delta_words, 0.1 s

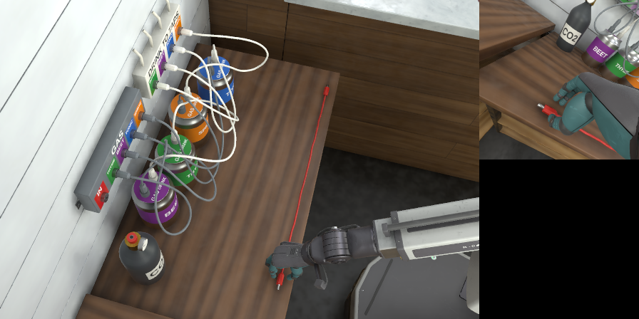R 121 1354 398, -5 99 -15, -96 0 28, 28, tips 15 26 122, 24 69 123, 6 69 123, -9 32 79, -18 32 70. Base. Camera 2155, 0 87 49, 100 0 0

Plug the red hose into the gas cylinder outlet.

R left 1 down 18 near 6 cw 1 open 1t500499500i500501500r500500499l500500500 B500500500
